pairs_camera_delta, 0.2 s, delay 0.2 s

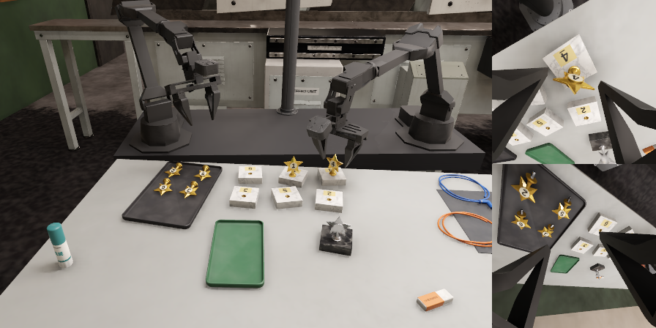R -118 -122 963, 22 96 19, 79 -29 53, 64. L 236 -12 958, 2 87 49, 72 33 -61, 66. Camera 526, 0 -87 -49

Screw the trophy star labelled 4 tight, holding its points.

R: position x=+0 y=+0 z=+0 | L: position x=+0 y=+0 z=+0 rotation rx=+0.1 ry=-0.2 rz=-0.2 grip=-26
